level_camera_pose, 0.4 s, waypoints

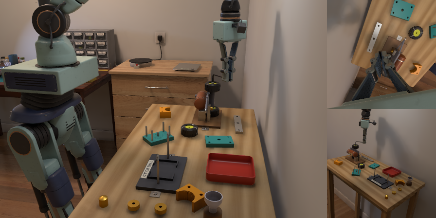R 216 250 1011, 1 100 0, -88 1 -48, 4. Base. Camera 430, -1 34 94, 100 1 0
R554562503501600500412501452004 B500500500

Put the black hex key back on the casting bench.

R554563503500600499414500448000
